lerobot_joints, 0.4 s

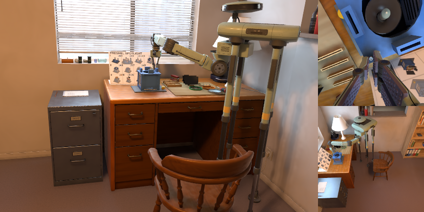R joints -23 110 93 75 70 92 -160, 797 -166 166, 0 0 -100, 95 30 0, 8. Torso joints 604. Base. Camera -252 1900 576, 41 -86 -31, -89 -45 5
{"j1.pos": -22.9, "j2.pos": 110.3, "j3.pos": 93.0, "j4.pos": 75.5, "j5.pos": 69.8, "j6.pos": 92.2, "j7.pos": -160.0, "grip.pos": 7, "t1.pos": 604.3, "forward.pos": 0.0, "left.pos": 0.0, "turn_left.pos": 0.0}

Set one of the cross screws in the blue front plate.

{"j1.pos": -23.7, "j2.pos": 108.0, "j3.pos": 89.5, "j4.pos": 77.2, "j5.pos": 72.7, "j6.pos": 94.2, "j7.pos": -118.7, "grip.pos": 0, "t1.pos": 604.3, "forward.pos": 0.1, "left.pos": 0.0, "turn_left.pos": 0.0}
